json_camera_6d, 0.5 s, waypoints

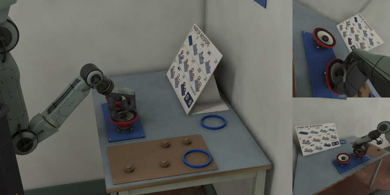R -90 75 1827, 17 91 38, 70 -38 60, 14, tips 23 31 129, 23 77 131, 8 52 83, -13 49 73. Base. Camera 999, -5 -88 -48
{"arm": {"position": [-0.090, 0.075, 1.827], "rotation": [-0.694, -0.160, 0.702, 0.699, -0.383, 0.604], "gripper": 0.014, "thumb": [0.023, 0.031, 0.129], "index": [0.023, 0.077, 0.131], "middle": [0.008, 0.052, 0.083], "ring": [-0.013, 0.049, 0.073]}, "base": [0.000, 0.000, 0.000]}

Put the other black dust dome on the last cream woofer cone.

{"arm": {"position": [-0.087, 0.080, 1.827], "rotation": [-0.693, -0.156, 0.704, 0.699, -0.384, 0.603], "gripper": 0.012, "thumb": [0.023, 0.032, 0.128], "index": [0.024, 0.074, 0.130], "middle": [0.008, 0.052, 0.083], "ring": [-0.013, 0.049, 0.073]}, "base": [0.000, 0.000, 0.000]}
